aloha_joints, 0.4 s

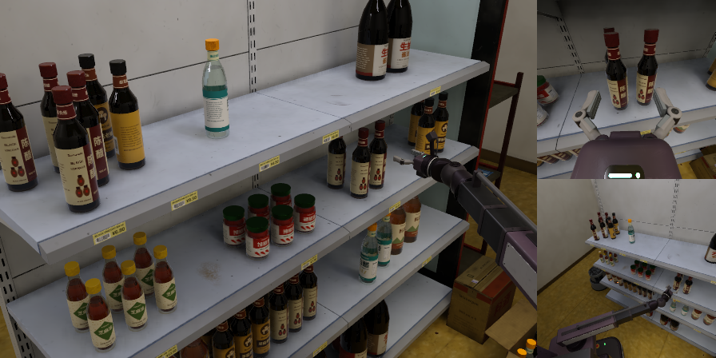R joints 85 94 126 -93 29 -87, 225 -858 562, 57 -82 -3, -82 -57 1, 70. Torso joints 598. Camera 645 664 1247, 1 -89 -45, -100 0 -1
[1.478, 0.094, 0.126, -1.631, 0.510, -1.525, 1.00, 0.598]

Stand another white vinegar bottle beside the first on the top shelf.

[1.477, 0.094, 0.126, -1.598, 0.509, -1.554, 1.00, 0.550]
